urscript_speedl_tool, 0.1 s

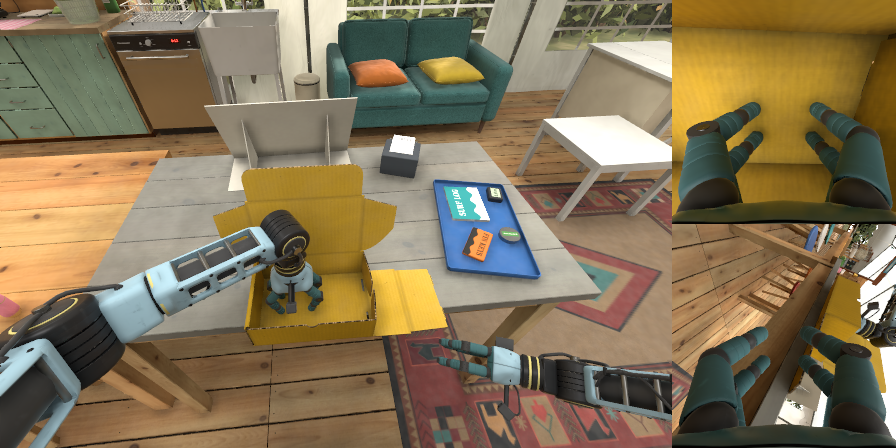R 236 646 242, -89 30 35, -40 -88 -26, 32, tips 18 -24 131, 19 24 131, -19 24 131, -19 -24 131. L -90 596 339, 0 100 0, -99 0 -10, 50, tips 19 34 131, 19 -32 130, -19 -32 131, -19 33 131. Base. Head -6 46. Camera 1393, 0 72 70, 100 0 0

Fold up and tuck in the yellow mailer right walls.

speedl(in_tool([0.000, 0.000, 0.000, 0.00, 0.00, 0.00]), a=5) # right
rq_move(181) # right
set_thumb([0.000, 0.000, 0.000]) # right
set_index([0.000, 0.000, 0.000]) # right
set_middle([0.000, 0.000, 0.000]) # right
set_ring([0.000, 0.000, 0.000]) # right
speedl(in_tool([0.000, 0.000, 0.000, 0.00, 0.00, 0.00]), a=5) # left
rq_move(140) # left
set_thumb([0.000, 0.000, 0.000]) # left
set_index([0.000, 0.000, 0.000]) # left
set_middle([0.000, -0.010, 0.006]) # left
set_ring([0.000, 0.000, 0.000]) # left
set_base([0.000, 0.000, 0.00])
set_head([0.00, 0.00])
